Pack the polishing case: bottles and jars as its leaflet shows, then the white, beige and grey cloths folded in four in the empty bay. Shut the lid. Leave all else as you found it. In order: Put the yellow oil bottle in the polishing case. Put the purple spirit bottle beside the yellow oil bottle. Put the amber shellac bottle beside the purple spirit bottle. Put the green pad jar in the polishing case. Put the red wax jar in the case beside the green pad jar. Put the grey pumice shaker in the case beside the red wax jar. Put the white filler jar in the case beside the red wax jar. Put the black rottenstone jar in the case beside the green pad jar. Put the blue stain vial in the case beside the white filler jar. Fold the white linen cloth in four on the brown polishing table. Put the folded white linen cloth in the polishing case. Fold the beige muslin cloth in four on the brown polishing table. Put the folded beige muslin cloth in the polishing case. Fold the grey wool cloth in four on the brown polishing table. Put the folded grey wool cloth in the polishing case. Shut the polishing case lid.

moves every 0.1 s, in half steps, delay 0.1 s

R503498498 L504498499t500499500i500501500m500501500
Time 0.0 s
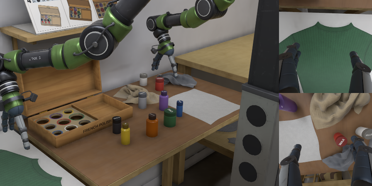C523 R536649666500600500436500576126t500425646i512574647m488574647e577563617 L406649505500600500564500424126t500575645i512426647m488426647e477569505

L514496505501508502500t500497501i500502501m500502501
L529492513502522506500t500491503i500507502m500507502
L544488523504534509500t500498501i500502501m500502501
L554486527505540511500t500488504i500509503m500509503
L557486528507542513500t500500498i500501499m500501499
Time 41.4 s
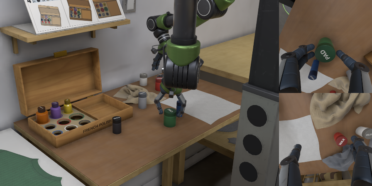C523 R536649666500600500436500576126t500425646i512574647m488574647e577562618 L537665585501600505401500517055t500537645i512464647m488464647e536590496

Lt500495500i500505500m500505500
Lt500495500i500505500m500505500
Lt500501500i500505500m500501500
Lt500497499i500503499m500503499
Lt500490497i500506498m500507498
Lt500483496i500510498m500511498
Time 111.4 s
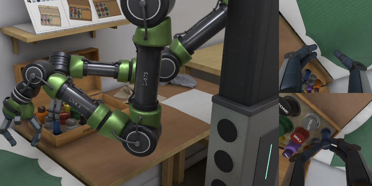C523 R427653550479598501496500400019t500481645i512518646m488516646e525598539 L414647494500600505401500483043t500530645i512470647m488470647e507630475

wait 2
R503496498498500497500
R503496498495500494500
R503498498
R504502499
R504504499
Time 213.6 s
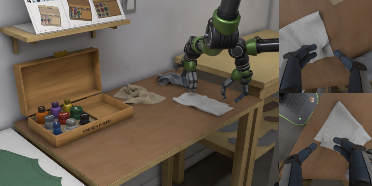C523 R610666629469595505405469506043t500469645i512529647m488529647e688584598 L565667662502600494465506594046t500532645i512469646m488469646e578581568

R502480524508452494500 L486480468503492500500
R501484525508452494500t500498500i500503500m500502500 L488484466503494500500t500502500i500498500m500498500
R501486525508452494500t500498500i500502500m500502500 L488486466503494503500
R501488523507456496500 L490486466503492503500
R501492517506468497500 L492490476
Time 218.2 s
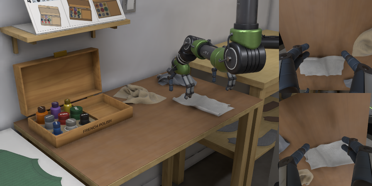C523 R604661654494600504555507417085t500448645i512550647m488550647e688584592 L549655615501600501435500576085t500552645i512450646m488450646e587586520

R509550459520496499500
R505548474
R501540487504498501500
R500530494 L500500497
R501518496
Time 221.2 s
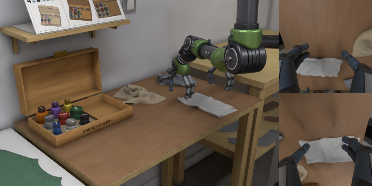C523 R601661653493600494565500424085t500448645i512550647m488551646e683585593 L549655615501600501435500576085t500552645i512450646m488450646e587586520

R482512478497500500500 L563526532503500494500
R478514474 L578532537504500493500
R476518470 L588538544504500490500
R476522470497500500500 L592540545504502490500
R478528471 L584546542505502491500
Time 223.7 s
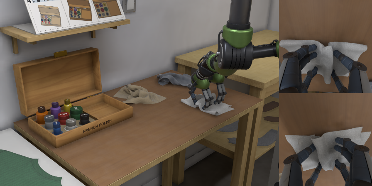C523 R592676644493599492564498424045t500470645i512533646m488530646e678586600 L576676629509599505436502577042t500529644i512469646m488471646e582587533

Rt500487501i500509501m500512500 Lt500514501i500489501m500487501
Rt500488501i500510501 Lt500514501i500488501m500489500
Rt500490500i500510500 Lt500511501i500488501
Rt500492500i500509500 Lt500508500i500490500
Ri500508500 Lt500506500i500491500
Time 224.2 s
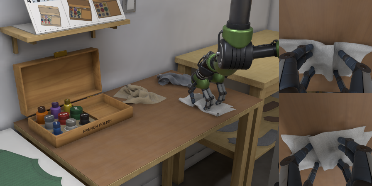C523 R592676644493599492564499424068t500457645i512541646m488542647e678586600 L575676629509599505436502577068t500543646i512460646m488458647e582587533

Rt500498500i500502500 Lt500502500i500498500
Rt500509500i500493500m500494500 Lt500491500i500508500m500507500
Rt500520498i500484499m500486499 Lt500479498i500517499m500515499
Rt500530494i500476497m500479497 Lt500469493i500525496m500522496
Rt500526493i500478496m500480496 Lt500472493i500524496m500521496
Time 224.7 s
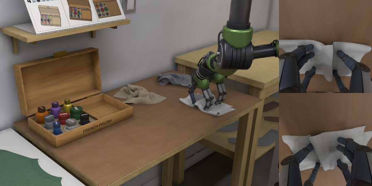C523 R592676644492599492564499424051t500466644i512535645m488533646e678586600 L575676629509599505436501577050t500533644i512465645m488467646e582587533

Rt500515497i500484498m500486498 Lt500484496i500517498m500515497
Rt500503501i500493500m500494500 Lt500497501i500507500m500506500
Rt500498503i500498502 Lt500503504i500502502m500502502
Rt500496503i500501502m500502501 Lt500505503i500498502m500498502
Rt500490503i500508502m500508502 Lt500510503i500492503m500492502
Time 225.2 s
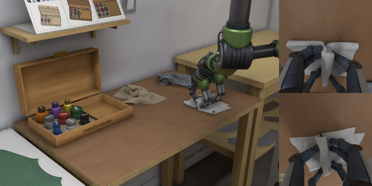C523 R592676644493599492564498424017t500484642i512517644m488517644e678586600 L575676629509599505436502577014t500515642i512484643m488483644e582587533

Rt500484503i500515502m500514502 Lt500517503i500484503m500485502
Rt500484502i500517502m500515502 Lt500518503i500482503m500484502
Rt500485502i500515502 Lt500516502i500483502
Rt500489501i500512501 Lt500512501i500486501
Rt500491501i500509501 Lt500509501i500489501
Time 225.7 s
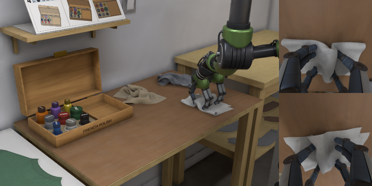C523 R592676644493599492564499424050t500466645i512532646m488533647e678586600 L575676629509599505436502577049t500534645i512469646m488467647e582587533

Ri500507501 Lt500507501i500491501
Rt500503500i500498501m500497500 Lt500497500i500502500m500504499
Rt500517497i500488499m500488498 Lt500484497i500513499m500512498
Rt500529492i500479496m500480495 Lt500472492i500522496m500520495
Rt500530490i500475494m500478494 Lt500470490i500525494m500521494
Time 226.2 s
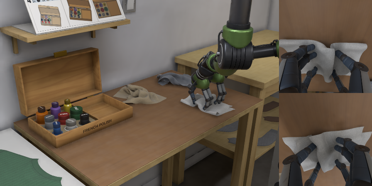C523 R592676644493599492564498424042t500471644i512532646m488527646e678586600 L576676629509599505436502577042t500529644i512468646m488473645e582587533

Rt500518494i500482496m500485496 Lt500509503i500496502m500492502
Rt500504501i500492500m500494500 Li500486504
Rt500494506i500501503m500501503 Li500483504m500484504
L500500497t500511502i500486503
Rt500497503i500501502m500500502 Lt500508501i500490502
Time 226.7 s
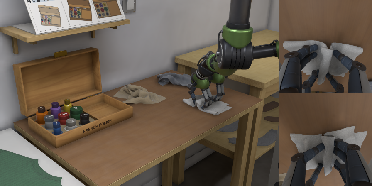C523 R592676644493599492564498424006t500489641i512512643m488512643e678586600 L575676629509599505436502577042t500529645i512471646m488470647e582587533

Rt500501500i500500501m500498500 Lt500506501i500492502
Rt500502500i500499501
Rt500502500m500497500 Li500495501
Rt500501500m500499500
Rt500499501i500501501m500500501
Rt500498501m500501501 Lt500500499i500497501
Rt500499501m500500501 L501506496t500499500
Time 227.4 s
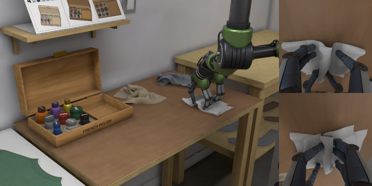C523 R592676644493599492564498424006t500488643i512512644m488511645e678586600 L575676630509599505436502577051t500535646i512466647m488468647e582587533

L501508496i500498500
Rt500504499i500497500m500496499 Lt500498500i500499500
Rt500510496i500493499m500492497
Rt500510495i500492498m500491496 L501508496t500498500
Rt500508497i500494499m500494498 Lt500498500i500500501
Rt500505499i500495499m500496499
Rt500503499i500496499m500497499 Lt500497500i500501501
Rt500502500i500497500
R500502500t500501500i500499500m500499500 Li500502501
Rt500499501i500500501m500500501
hold
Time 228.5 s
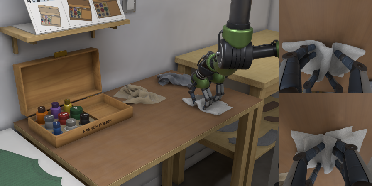C523 R592676644493599492564498424003t500490644i512510645m488509646e678586600 L575676629509599505436502577048t500532645i512466647m488468647e582587534

Rt500499501i500501501 Li500502501
Rm500501500 Li500503501
Rt500499501
hold
Lt500500499
Lt500501500i500503500
Rt500498500
hold
hold
hold
Li500503501
Ri500502501
hold
Lt500501501
hold
Li500503500
Lt500502500
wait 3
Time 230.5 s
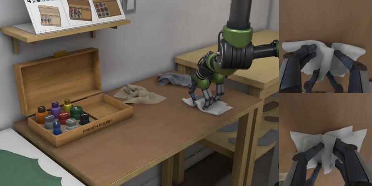C523 R592676644493599492564498424005t500488645i512510645m488510646e678586600 L576676629509599505436502576046t500532646i512469646m488468647e582587533

hold
Lt500502501
hold
hold
Li500501501
hold
Lt500503500
hold
Lt500503500
hold
hold
Li500500501
Lt500501500
hold
Li500499500
hold
hold
Lt500500501
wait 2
Rt500502500i500499501m500498500 Li500500501
Rt500506498i500496499m500495498
Rt500510496i500493498m500492497
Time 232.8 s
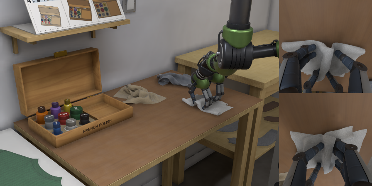C523 R592676644493599492564498424005t500488645i512510645m488510646e678586600 L575676630509599505436501577048t500533646i512468646m488468647e582587533

Rt500508497i500495499m500494498
Rt500505498i500496499m500496499
Rt500504498i500497499m500497499
Rt500503499m500498499
Rt500502500i500498500
Ri500499500m500499499
Rt500502500m500499500
Rt500501500
Ri500500501m500499500
Rt500499500m500499500 Lt500500499
hold
Li500500501
Ri500501501
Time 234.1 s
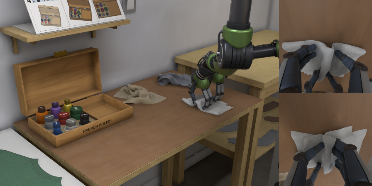C523 R592676644493599492564498424003t500489645i512509646m488508646e678586600 L575676629509599505436502577048t500533645i512468646m488468647e582587533

Rm500501500
hold
Lt500500501
hold
hold
hold
Li500499501
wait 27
Rt500505498i500497499m500495498
Rt500515493i500490496m500488495
Rt500523487i500482492m500481491
Rt500526484i500479490m500479489
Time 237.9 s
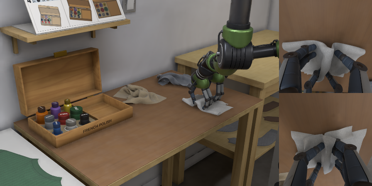C523 R592676644493599492564498424000t500491644i512509645m488507646e678586600 L575676629509599505436502577048t500533646i512468647m488468647e582587534

hold
hold
Rt500522486
hold
hold
Rt500522487
Li500498502
hold
Lt500500499i500498501
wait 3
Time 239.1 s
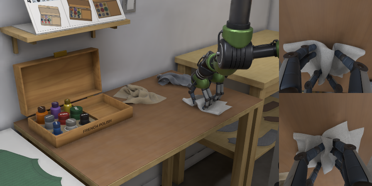C523 R592676644493599492564498424000t500494642i512508645m488506645e678586600 L575676629509599505436502577047t500533645i512468646m488468647e582587534

Lt500500501
hold
hold
hold
hold
hold
hold
hold
Lt500501500
hold
hold
hold
hold
Li500497501
hold
hold
hold
hold
hold
hold
hold
hold
hold
hold
Lt500501501
hold
hold
hold
Lt500502500
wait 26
Li500497502
hold
hold
hold
Li500497501
hold
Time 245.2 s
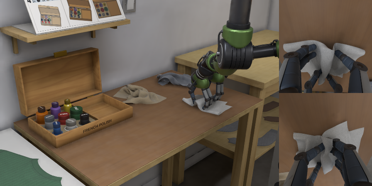C523 R592676644493599492564498424000t500494642i512508645m488506645e678586600 L575676629509599505436502577048t500533645i512468647m488468647e582587534

hold
hold
hold
hold
hold
hold
hold
hold
hold
Lt500500499
hold
hold
Lt500500501
hold
hold
hold
Li500497501
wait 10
Li500497500
hold
hold
hold
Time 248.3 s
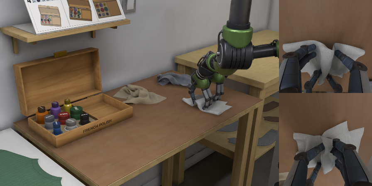C523 R592676644493599492564498424000t500494642i512508645m488506645e678586600 L575676630509599505436502577048t500533646i512467646m488468647e582587534

hold
Li500498501
Lt500500499
hold
hold
hold
Lt500501501i500498502
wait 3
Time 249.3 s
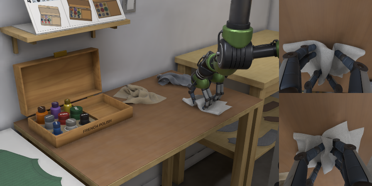C523 R592676644493599492564498424000t500494642i512508645m488506645e678586600 L575676629509599505436502577048t500533645i512468647m488468647e582587534

hold
hold
hold
hold
hold
hold
hold
hold
hold
hold
hold
Li500497501
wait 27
Lt500500501
hold
hold
hold
Lt500501500
hold
hold
hold
Lt500501500
hold
Lt500502500
hold
hold
hold
hold
hold
hold
Lt500501500
hold
hold
hold
hold
hold
hold
hold
hold
hold
hold
hold
hold
hold
Lt500500501
hold
hold
hold
hold
Lt500501500
hold
hold
Li500498501
hold
hold
Lt500501500
hold
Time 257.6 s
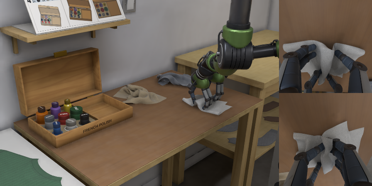C523 R592676644493599492564498424000t500494642i512508645m488506645e678586600 L575676630509599505436502577048t500533646i512468647m488468647e582587534

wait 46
Lt500501499
hold
hold
hold
Lt500499501
hold
hold
hold
hold
hold
hold
hold
hold
hold
hold
hold
hold
hold
hold
hold
hold
hold
hold
hold
hold
hold
hold
hold
hold
hold
hold
hold
hold
Lt500501500
hold
hold
hold
hold
hold
hold
Lt500500501
hold
hold
hold
hold
hold
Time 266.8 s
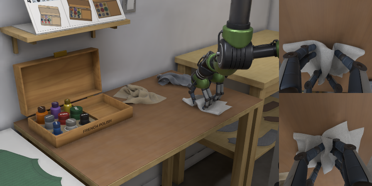C523 R592676644493599492564498424000t500494642i512508645m488506645e678586600 L575676630509599505436502577048t500533646i512468647m488468647e582587534

Lt500501500
hold
Li500499501
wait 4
Lt500500499
hold
hold
Li500498501
hold
Lt500500501
hold
hold
L500506497t500502500i500497501m500499500
L500504497t500500501i500499501m500501500
L500502497t500494499i500504500m500504499
Lt500487497i500509498m500510498
Lt500478493i500518496m500517496
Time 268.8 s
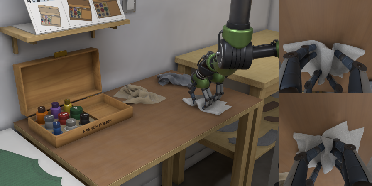C523 R592676644493599492564498424000t500494642i512508645m488506645e678586600 L575676629509599505436502576043t500530645i512469647m488470646e582587534

Lt500472488i500524493m500524493
L501498499t500476490i500521494m500521494
L501498499t500484494i500516495m500516495
Lt500489497i500513497m500512497
Lt500488496i500514496m500513496
Lt500486494i500515494m500515494
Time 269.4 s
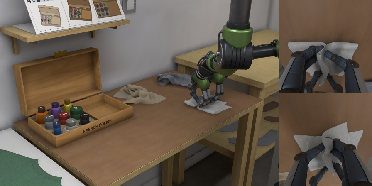C523 R592676644493599492564498424000t500494642i512508645m488506645e678586600 L575676629509599505436502577000t500506639i512489643m488490643e582587533

Lt500485493i500516493m500516493
R501498499 L501496499t500484492i500517493
R504488498 L501486499
R504476498 L501474499501500501500i500518492m500517493
R504466498501500501500 L499462499
R503458497 L500458497t500483491m500517492
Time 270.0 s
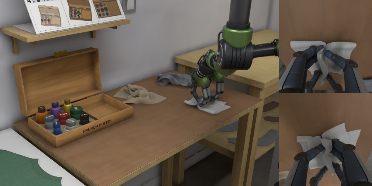C523 R592673644493599492565498424000t500494642i512507645m488506645e679586599 L575673629509599505436502577000t500506640i512489645m488491644e582587532

R503456497 L500454497503500500500
R503458497503500500500 L501458499i500519492
R501464499 L500464500i500519491m500517491
R501474499 L500474500501500501500
hold
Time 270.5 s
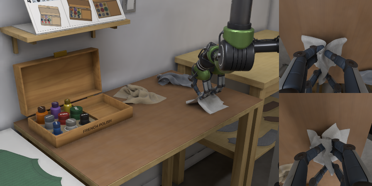C523 R592665644492599493565500424000t500494642i512506645m488506645e682586598 L575665629509599507436501577000t500506640i512489645m488491644e582587529

R501494499
hold
hold
R501490499 L501490499
R501478499 L501480499
R501468499 L501470499
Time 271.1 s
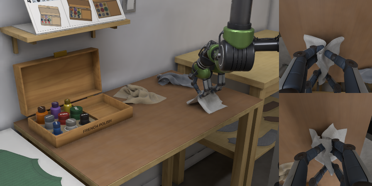C523 R592663644492599493565500424000t500494642i512506645m488506645e683585598 L575663629508599507436500577000t500506640i512489645m488491644e582587528

R501464499 L501464499
R501466499 L501466499
R501470499500500503500 L501472499
R501480499 L500482497
hold
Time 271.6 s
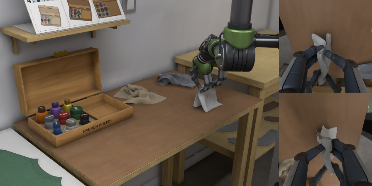C523 R592657644492599493565500424000t500494642i512506645m488506645e684585597 L575656630508599507436500577000t500506640i512489645m488491644e582587527

hold
hold
hold
R493484499503500500500 L494484497501498501500
R483468498504498501500 L487468496503498503500
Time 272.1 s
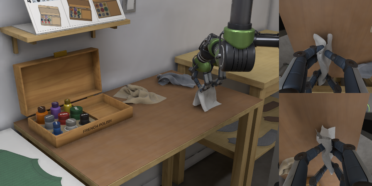C523 R592656644491599493565500424000t500494642i512506645m488506645e685585597 L575656629508599507436500577000t500506640i512489645m488491644e582587527

R476450497507496504500 L479450494506496505500
R473444497507496504500 L474444495507496507500
R473446497506496505500 L474446495507496507500
R477456498504496504500 L480454495504496504500
R486472498 L489470495
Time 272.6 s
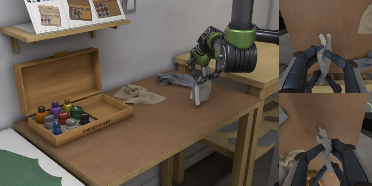C523 R587646644489599497566505425000t500494642i512506645m488506645e684585598 L570646629504599511434494575000t500506640i512489645m488491644e582587524

L494486497501498501500
R499494499501500501500
hold
hold
hold
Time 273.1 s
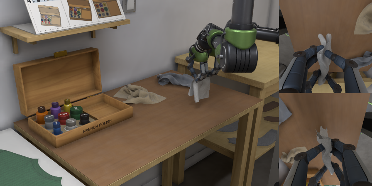C523 R586643644488599498567507426000t500494642i512506645m488506645e684585599 L569643629503599512433493574000t500506640i512489645m488491644e582586523

L501498499
B500505500
B500513500
B500524500
B500533499
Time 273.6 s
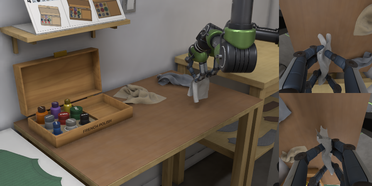C523 R584644642487599498567507426000t500494642i512506645m488506645e682585597 L567643627503599512433493574000t500506640i512489645m488491644e581586521

B500542499
B500549499
B500555500
B500559500
B500563499
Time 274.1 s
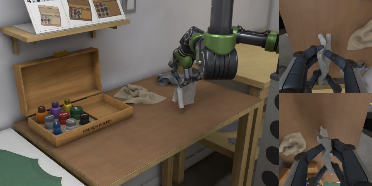C523 R564643625488599498567507426000t500494642i512506645m488506645e664585582 L547643610503599512433493574000t500506640i512489645m488491644e563586506

B500565499
B500566499
B500565499
B500563499
B500559499
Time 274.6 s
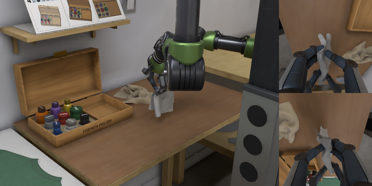C523 R537643603488599498566507426000t500494642i512506645m488506645e638585559 L521643588503599512433493574000t500506640i512489645m488491644e536586484

B500554499
B500548499
B500540500
B500531500
B500522500
